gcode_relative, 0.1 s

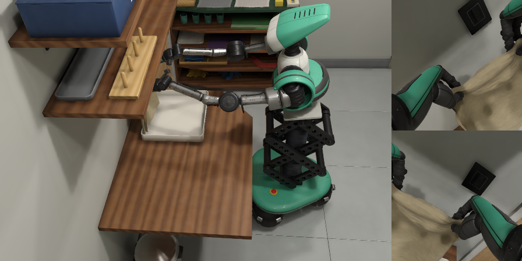R 823 -66 248, 47 13 -87, 88 -5 46, 4, tips 12 31 123, 21 47 125, 4 53 124, -13 48 121, -28 88 109. L 833 111 245, 44 -13 -89, -87 16 -46, 4, tips 17 -33 123, 22 -49 125, 4 -54 123, -13 -48 122, -27 -85 110. Base. Camera 246 1625 1552, 14 -69 -71, -99 -12 -7

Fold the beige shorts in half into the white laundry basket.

T1 G91 G1 X0.5 Y0.2 Z0.0 A0.0 B0.0 C0.0 S0.0
T2 G91 G1 X0.6 Y0.0 Z0.0 A0.0 B0.0 C0.0 S0.0
